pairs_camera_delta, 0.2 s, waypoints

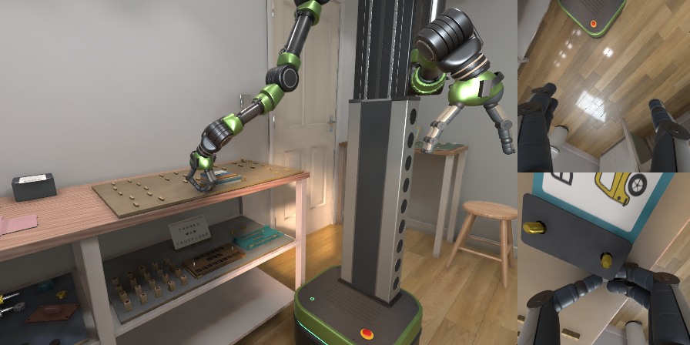R -218 70 993, -7 97 25, 94 14 -31, 4, tips 0 -10 130, 12 11 131, -12 11 131. L 444 -54 558, 3 98 22, 97 3 -25, 126, tips 0 75 145, 12 -74 147, -12 -74 147. Base. Camera 295, -3 -97 -22

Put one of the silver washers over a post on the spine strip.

R: position x=+0 y=+1 z=+1 rotation rx=+0.1 ry=+0.1 rz=-0.1 grip=-4 thumb thumb_x=+0 thumb_y=+3 thumb_z=-3 index index_x=+0 index_y=-3 index_z=-1 middle middle_x=+0 middle_y=-3 middle_z=-1 | L: position x=-1 y=+0 z=+0 | base forward=+0 left=+0 turn_left=+0.0
